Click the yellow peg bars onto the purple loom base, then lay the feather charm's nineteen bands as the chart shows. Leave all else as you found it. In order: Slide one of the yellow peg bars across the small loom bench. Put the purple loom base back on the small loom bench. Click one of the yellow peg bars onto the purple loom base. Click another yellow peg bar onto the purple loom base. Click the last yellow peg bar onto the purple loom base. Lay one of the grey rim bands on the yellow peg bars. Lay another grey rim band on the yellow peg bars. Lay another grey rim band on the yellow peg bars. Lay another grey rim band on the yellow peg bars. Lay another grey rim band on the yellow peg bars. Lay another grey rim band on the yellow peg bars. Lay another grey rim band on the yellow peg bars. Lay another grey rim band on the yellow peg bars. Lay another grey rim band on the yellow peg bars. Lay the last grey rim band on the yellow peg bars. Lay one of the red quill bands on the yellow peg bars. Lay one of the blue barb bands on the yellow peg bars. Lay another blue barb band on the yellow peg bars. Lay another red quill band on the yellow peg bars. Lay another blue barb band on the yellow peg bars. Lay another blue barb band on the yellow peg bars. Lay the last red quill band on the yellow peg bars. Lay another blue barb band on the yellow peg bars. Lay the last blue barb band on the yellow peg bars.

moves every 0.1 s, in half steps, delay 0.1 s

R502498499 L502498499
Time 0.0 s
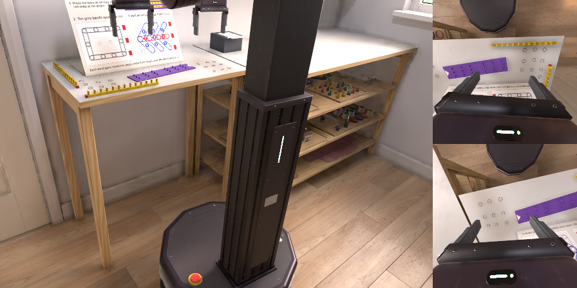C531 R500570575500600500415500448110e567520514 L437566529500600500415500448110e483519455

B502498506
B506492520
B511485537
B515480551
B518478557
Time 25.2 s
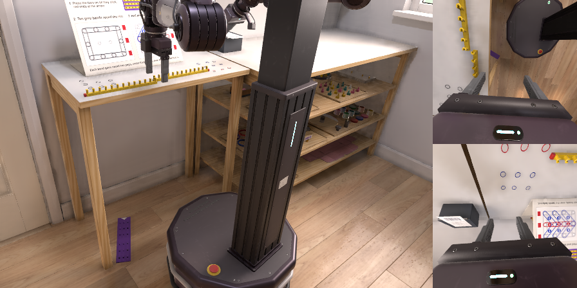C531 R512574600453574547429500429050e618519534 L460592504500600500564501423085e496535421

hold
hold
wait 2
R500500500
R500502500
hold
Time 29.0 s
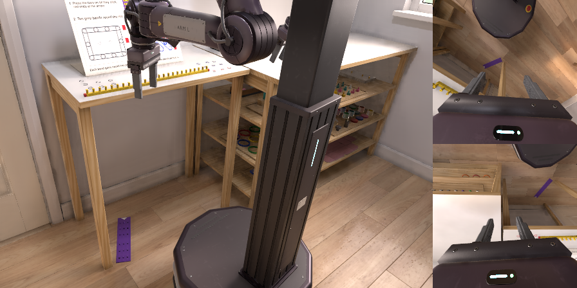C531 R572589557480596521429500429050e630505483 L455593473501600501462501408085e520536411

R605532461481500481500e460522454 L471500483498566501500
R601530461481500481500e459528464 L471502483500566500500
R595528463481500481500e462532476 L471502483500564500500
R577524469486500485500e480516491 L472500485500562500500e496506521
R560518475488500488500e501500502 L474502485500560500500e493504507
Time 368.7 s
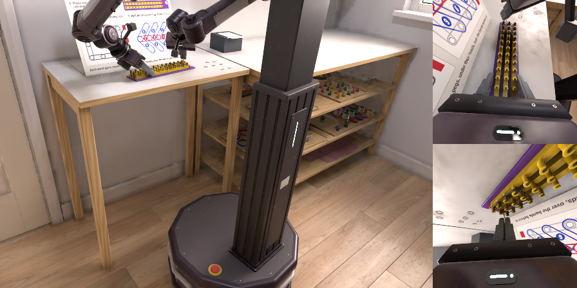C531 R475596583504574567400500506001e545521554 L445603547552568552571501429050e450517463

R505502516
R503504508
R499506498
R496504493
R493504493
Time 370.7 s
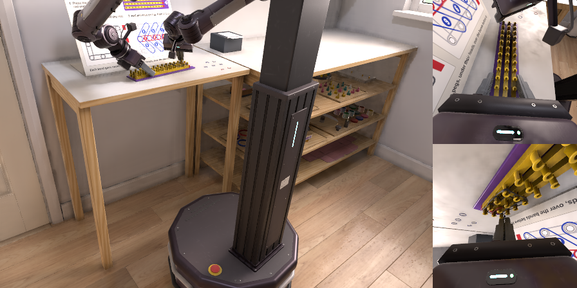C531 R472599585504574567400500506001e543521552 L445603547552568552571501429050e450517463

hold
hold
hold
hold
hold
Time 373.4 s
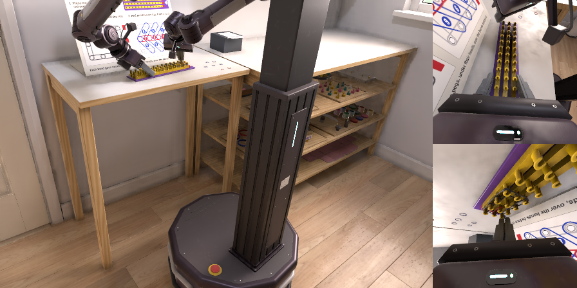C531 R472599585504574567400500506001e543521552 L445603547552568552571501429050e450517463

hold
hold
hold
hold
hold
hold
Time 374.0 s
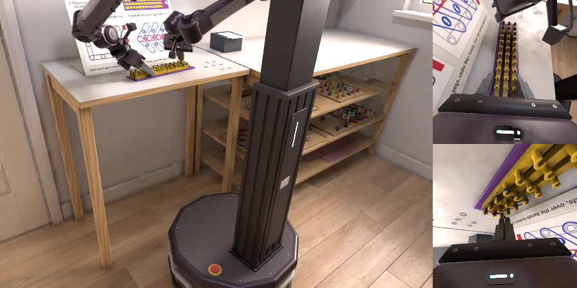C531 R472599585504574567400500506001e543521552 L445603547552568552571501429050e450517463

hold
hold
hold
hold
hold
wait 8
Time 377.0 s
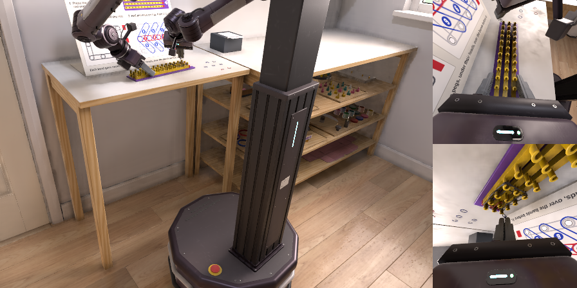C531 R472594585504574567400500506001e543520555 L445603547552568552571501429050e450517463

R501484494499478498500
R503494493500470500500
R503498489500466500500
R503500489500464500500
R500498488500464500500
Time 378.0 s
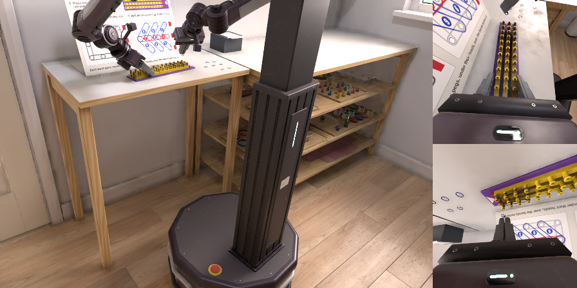C531 R473591579466574557414500449001e570519567 L445603547552568552571501429050e450517463

R502498487500468500500
R501498490498476501500
R502500492498482501500
hold
hold
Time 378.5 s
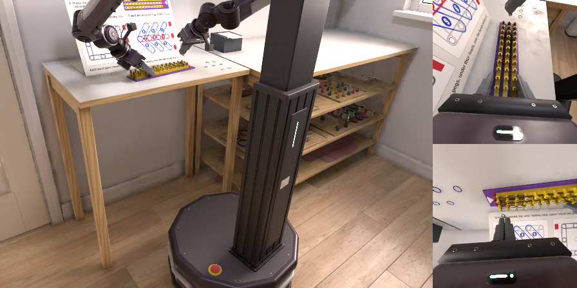C531 R474591577453574547429500430001e577515571 L445603547552568552571501429050e450517463

hold
hold
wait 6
R508502509500510500500
R518506522500524500500
R531510535500540500500
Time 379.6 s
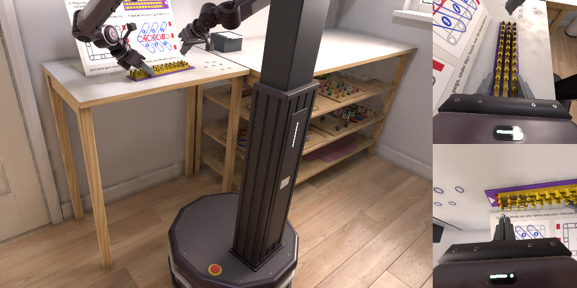C531 R475591579457574551423500436001e576516570 L445603547552568552571501429050e450517463

R539512544502554499500
R544514548502560499500e461514479
R544514548500560500500
R541516543500554500500
R535520535500544500500
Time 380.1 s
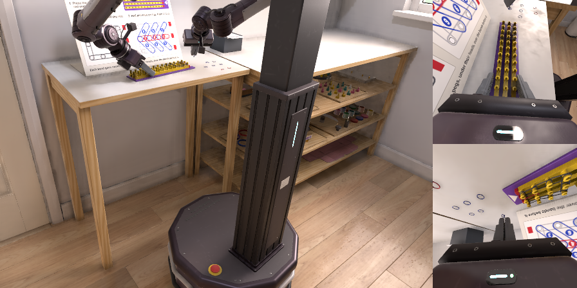C531 R487595591489574566401500483001e568520564 L445603547552568552571501429050e450517463

R523526521502528499500
R512530509502514499500
R501528502
R493520500
R490514499
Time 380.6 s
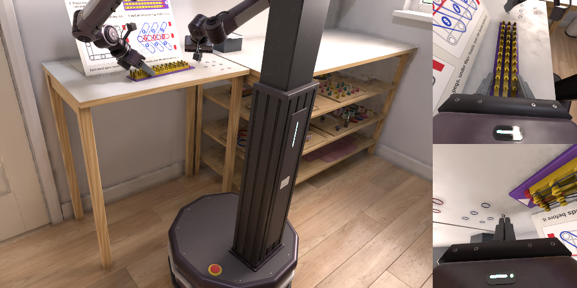C531 R490602594498574567400500497001e563522559 L445603547552568552571501429050e450517463

R490508499500500500508
R494504501
hold
hold
hold
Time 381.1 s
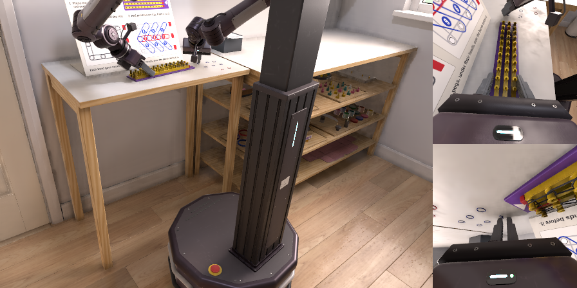C531 R488603594498574567400500497008e561522558 L445603547552568552571501429050e450517463

R502494499
R502486499
R500482500
R500484500
R500490500
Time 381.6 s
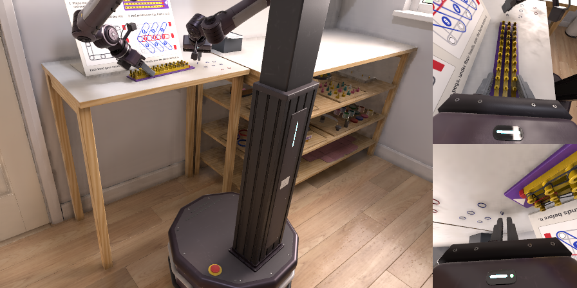C531 R488600594498574567400500497008e562522560 L445603547552568552571501429050e450517463

hold
hold
hold
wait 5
R502502499488502500492
R501504497476506503500
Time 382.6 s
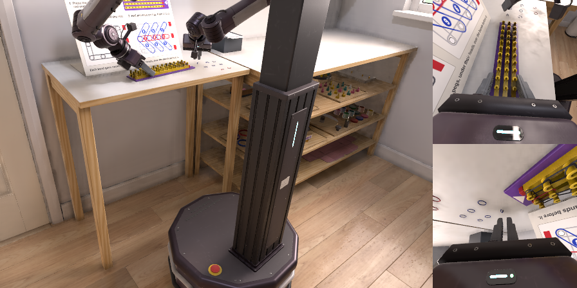C531 R488600594499576565400500498008e564522560 L445603547552568552571501429050e450517463

R501502497463512504500
R502502496453518503500
R502502496449518505500
R503502493448518507500
R504500495449518505500
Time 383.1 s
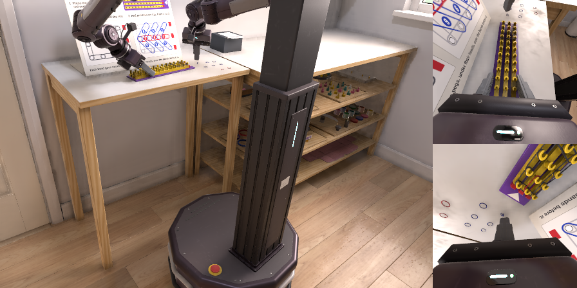C531 R488601593501596527401497514000e567525545 L445603547552568552571501429050e450517463

R504502495453516503500
R503508498466512502500
R502512499482508502500
R502514499492504503500
R502514499
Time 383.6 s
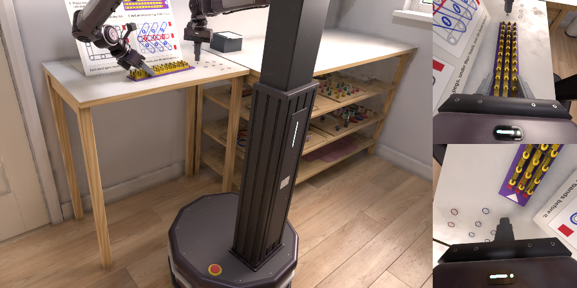C531 R489603592500600500403500524000e556525536 L445603547552568552571501429050e450517463

R500514500
R498510501
R500510500
R500510500
R500510500
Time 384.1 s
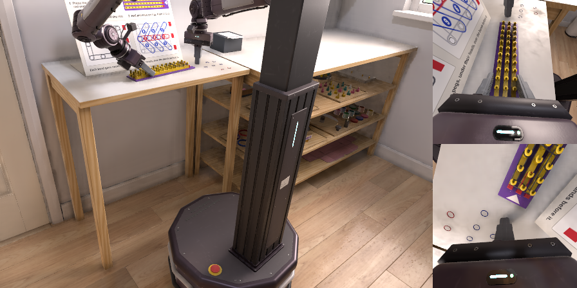C531 R489605592499600500403499524000e555525536 L445603547552568552571501429050e450517463

R500512500
hold
hold
R500512500499500498530
hold
hold
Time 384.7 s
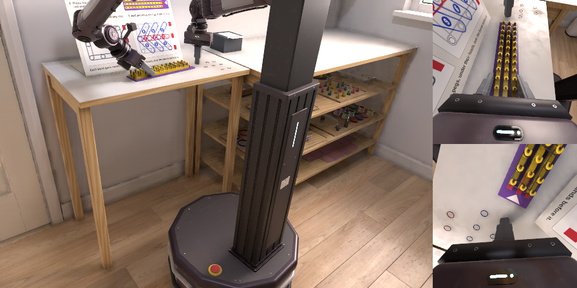C531 R489606592500600500403500524000e555525537 L445603547552568552571501429050e450517464

hold
hold
hold
L505524492495500503500
R496512500
hold
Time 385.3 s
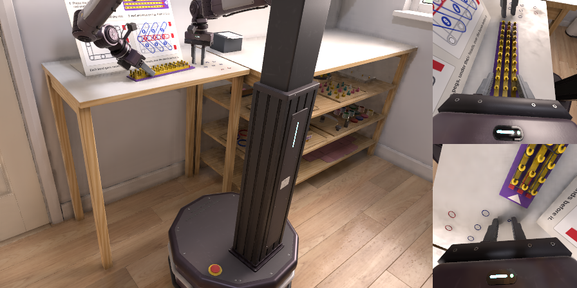C531 R490606592500600500403500524028e555525537 L445603547552568552571501429050e450517464

hold
R496508500
R496504500
R496496500
R496486500
R498480501
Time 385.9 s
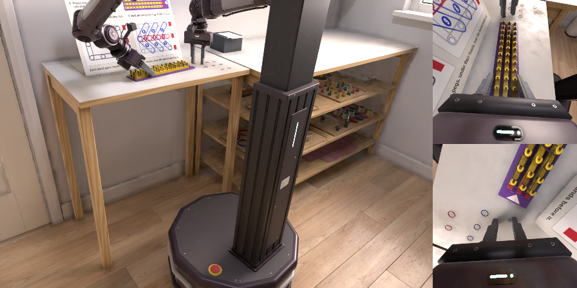C531 R489604592500600499403500524030e555525537 L445603547552568552571500429050e450517464

R502478499
hold
hold
hold
hold
hold
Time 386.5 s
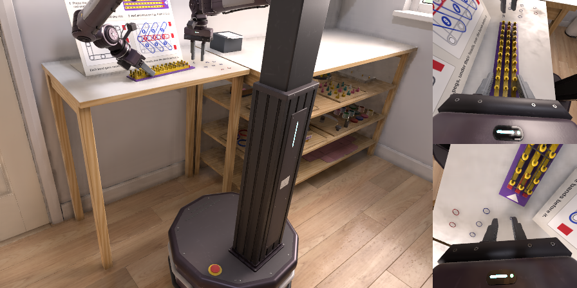C531 R489601592500600499403500524030e556525536 L445603547552568552571500429050e450517464

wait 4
R497496502500500500484
R492492503
R489486505
R486484504
R486486504
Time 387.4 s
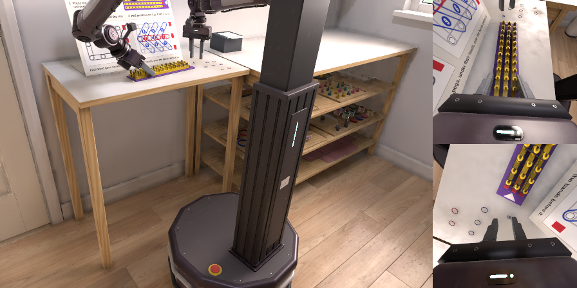C531 R487599592500600499403500524022e555525538 L445603547552568552571500429050e450517464

R490490504
R495494503
R498498501
hold
hold
hold
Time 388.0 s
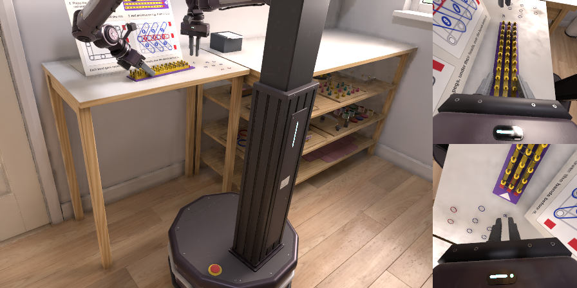C531 R485597593500600499403500524014e554525539 L445603547552568552571500429050e450517464

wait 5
R500502500500508500500
R500504500500520500500
R498506501500534500500
R498508501500542500500
R498506501500540500500
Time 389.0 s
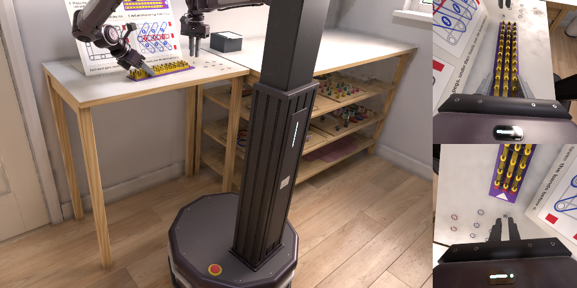C531 R485599593500600499411500545014e552525538 L445603547552568552571500429050e450517464

R498504501502530499493
R500502500502516499500
R500502500
hold
hold
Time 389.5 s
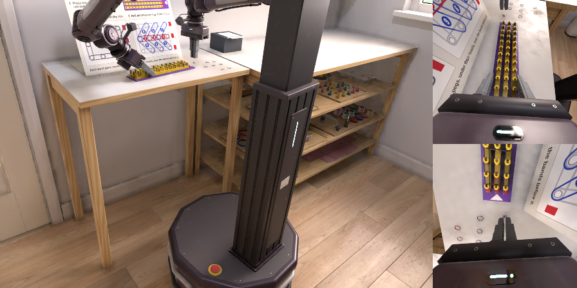C531 R485599593500600500418500558004e551524538 L445603547552568552571500429050e450517464

hold
R500504500
R500510500
R502516499
R502520499
R502520499
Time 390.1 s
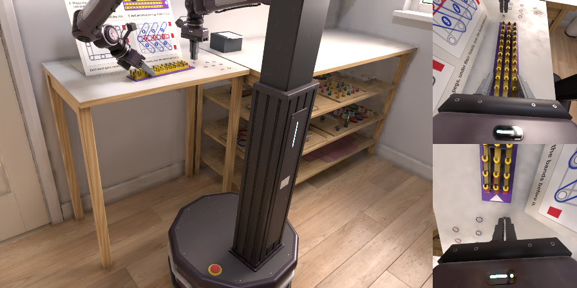C531 R485603593500600500418500558004e550524537 L445603547552568552571500429050e450517464

R500514500
R500510500
R500508500
R500508500
R500510500
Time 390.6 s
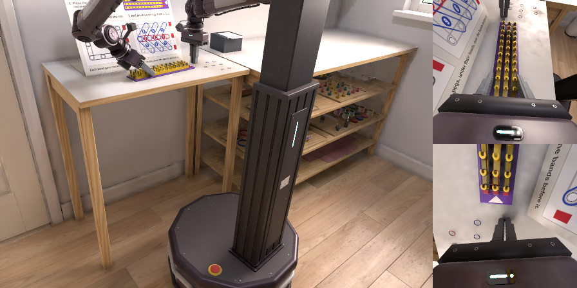C531 R485605593500600500418500558004e549524537 L445603547552568552571500429050e450517464

R500512500
R500516500
hold
hold
R500516500500500500513
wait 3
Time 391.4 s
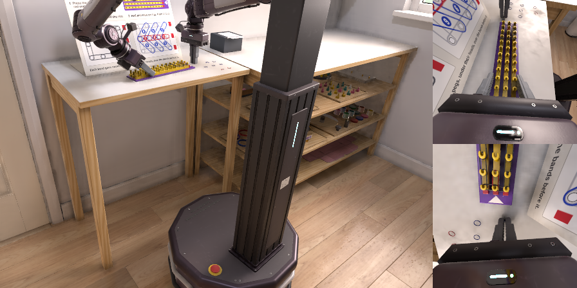C531 R485606593500600500419500558004e548524537 L445603547552568552571501429050e450517464

hold
hold
hold
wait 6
R503516498498500501515
hold
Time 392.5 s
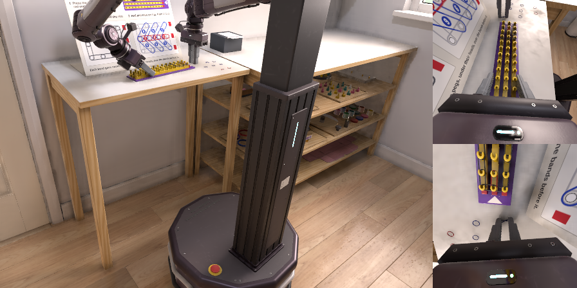C531 R485606593500600501418499558014e548524537 L445603547552568552571500429050e450517464

hold
hold
R509516495
hold
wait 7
R509514495508500509500
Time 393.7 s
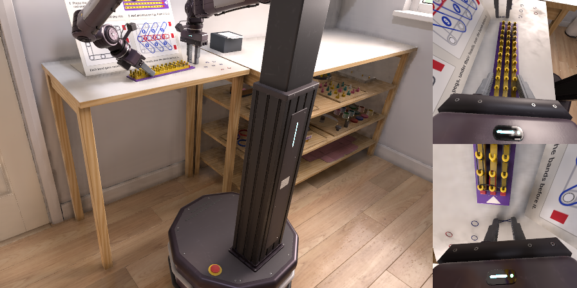C531 R484606594499600501418499558027e548524537 L445603547552568552571500429050e450517464

R509510495514500519500
R510510494508502514500
R510512494502502503500
R509514495
hold
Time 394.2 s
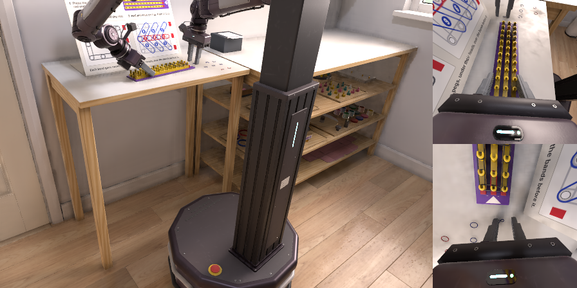C531 R484605594489599508420486558028e552524530 L445603547552568552571500429050e450517464

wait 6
R509510495
R509506495
R509500495
R507492496
R503480498500498500500
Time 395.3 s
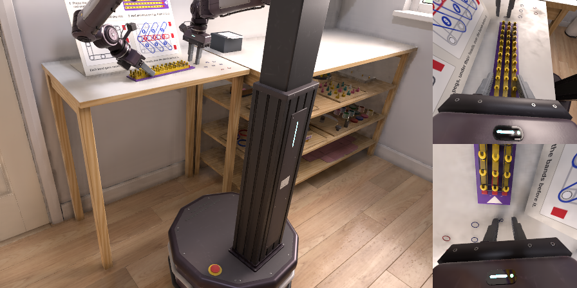C531 R485605593489599508419487558029e553524530 L445603547552568552571500429050e450517463

R500472500503494501484
R501478502512480500500
R502488503521466499500e546504509
R504496502526454500500e557504512
R502498503529448501500
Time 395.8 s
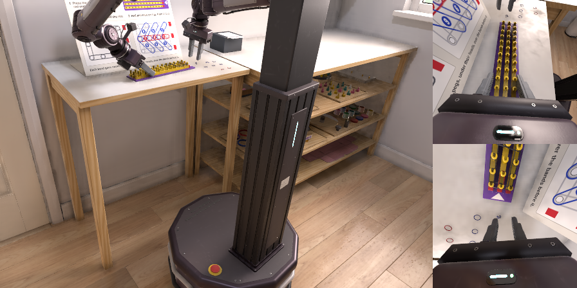C531 R485599593487598517410482539017e562525531 L445603547552568552571500429050e450517464

R501500502529446501500
R501498502529446501500
R500498500531446500500
R500498500531448500500
R502498499531448500500
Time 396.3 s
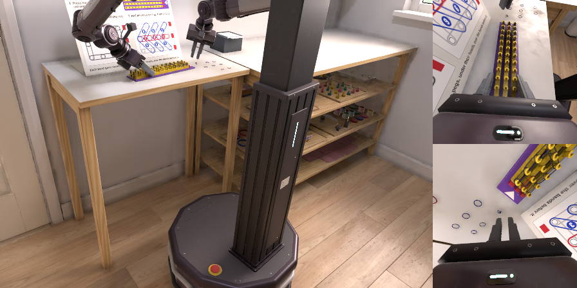C531 R486599594474590534404479484013e578524536 L445603547552568552571500429050e450517464

R499496498529446501500
R499498498529446501500
R499496498529448501500
R499496498529450501500
R500498496526454500500e532480544
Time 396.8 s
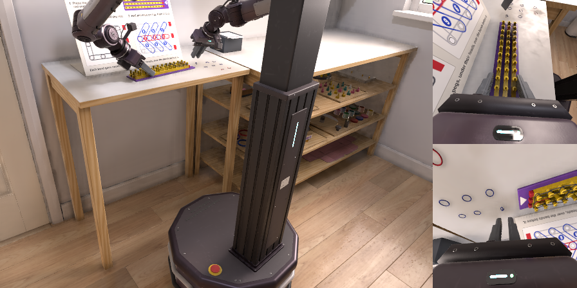C531 R486598593455580540425490434013e591520546 L445603547552568552571500429050e450517464

R500500496519466500500
R499498498512480500500
hold
R500500500501498502500
R500500500
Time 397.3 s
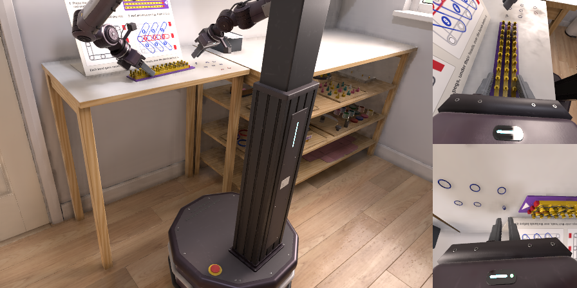C531 R486598593446574539442500419013e594517551 L445603547552568552571500429050e450517464

R500500500
hold
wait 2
R497500499
hold
hold
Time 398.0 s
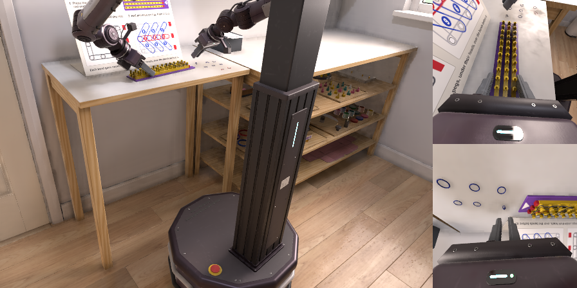C531 R485598593445574539442500419013e594517551 L445603547552568552571500429050e450517464

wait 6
R502500499502498499487
R502504499502496499500
R501506497500494500500
R501508497500492500500
R503510498500492500500
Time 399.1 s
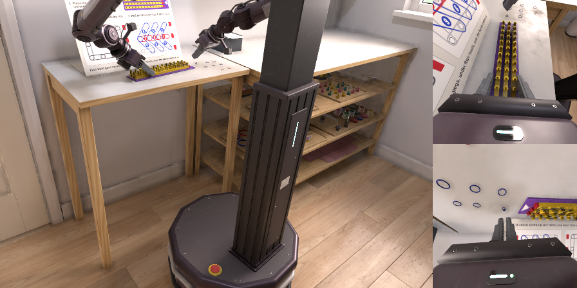C531 R486599592444574537445500416000e594517552 L445603547552568552571500429050e450517464

R503510498499492498500
R501508497500492500500
R501510497500492500500
R501512497
R499510498500498500500
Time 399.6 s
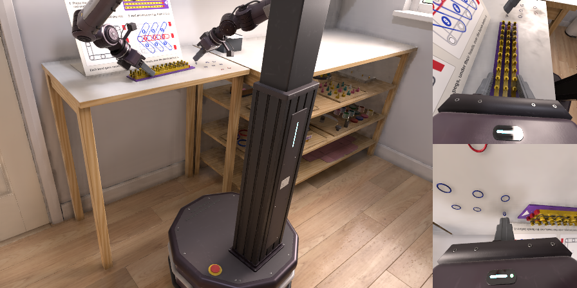C531 R486602592442574533451500413000e594516554 L445603547552568552571500429050e450517464

R499508498
R500506500
R500506500
R499506498
R499506498
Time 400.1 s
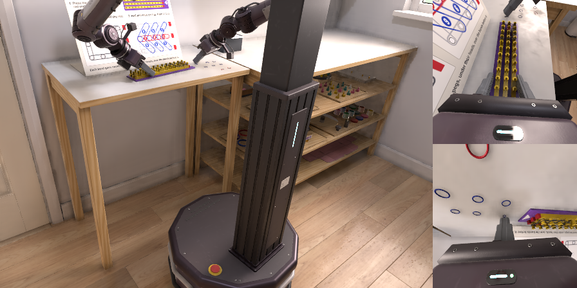C531 R486604592442574533451500413000e593517554 L445603547552568552571500429050e450517464

R499506498
hold
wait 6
R500504500499500498514
hold
hold
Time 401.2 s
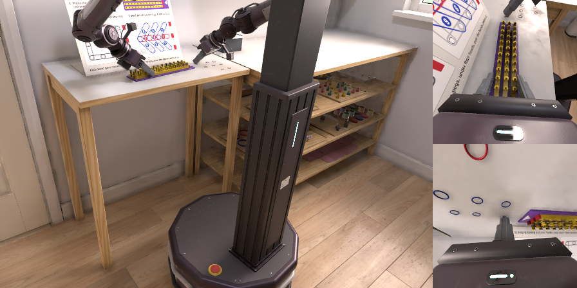C531 R486604592442574533451500413000e593517554 L445603547552568552571500429050e450517464

hold
hold
hold
R501504497
hold
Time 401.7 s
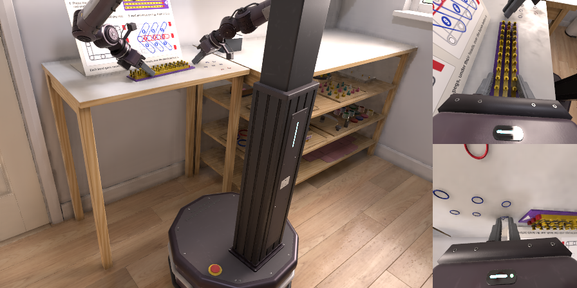C531 R486604592442574533451500413013e593517554 L445603547552568552571500429050e450517464

hold
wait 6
R501502497
R501500497
R501498497
R502492499
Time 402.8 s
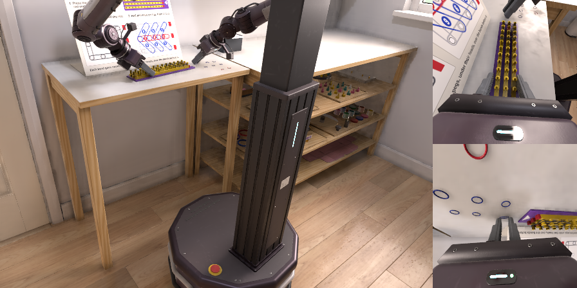C531 R486604592442575533451500413014e593517553 L445603547552568552571500429050e450517464

R500486500
R500482500
R500484500
R500490500
hold
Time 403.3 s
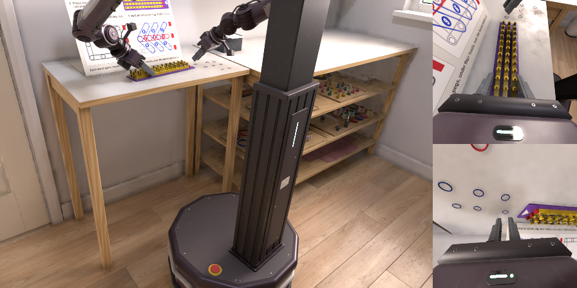C531 R486600592442575533451500413014e595516554 L445603547552568552571500429050e450517464

hold
hold
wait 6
R496492498493510507500
R492484495486520511500
R491480494479530515500
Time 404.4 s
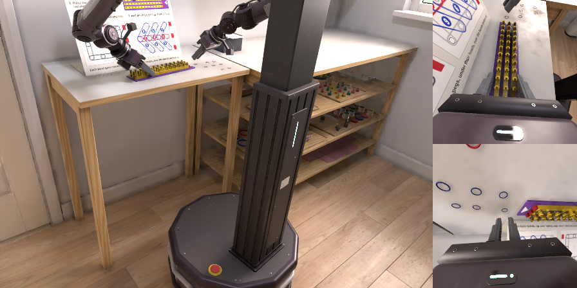C531 R486598591441574533445493417014e595516552 L445603547552568552571500429050e450517464

R490480495477536519495
R492500495482528513500
R493520497490516506500
R497526499
R499520498
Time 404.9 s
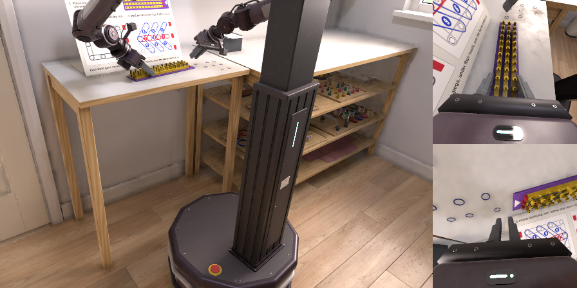C531 R484600591441573535430477432008e592519545 L445603547552568552571500429050e450517464

hold
R500502500
R500500500
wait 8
R500506500
R500512500
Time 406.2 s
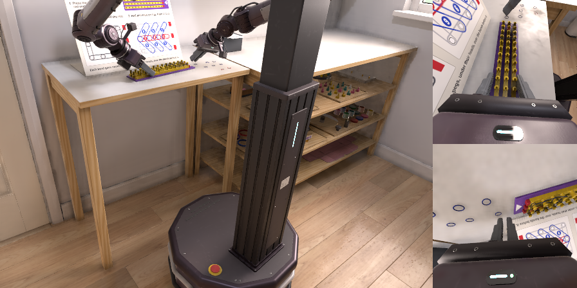C531 R484601591441573535431477432008e592519545 L445603547552568552571500429050e450517464

R499510498501500502500
R500508500
R503506501504500495500
R504504502512500488500
R503502501516500483500
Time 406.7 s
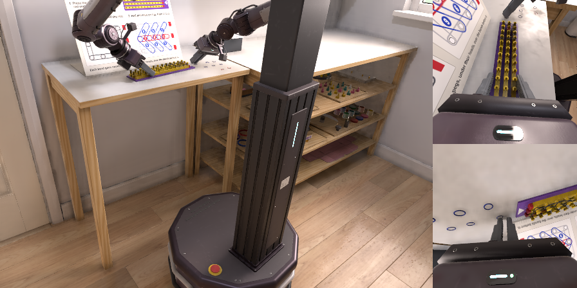C531 R484604591442573537430480431008e590520545 L445603547552568552571500429050e450517464

R499504498517500482500
R499504498516502483500
R500502500513502487500
R500502500507500493497
hold
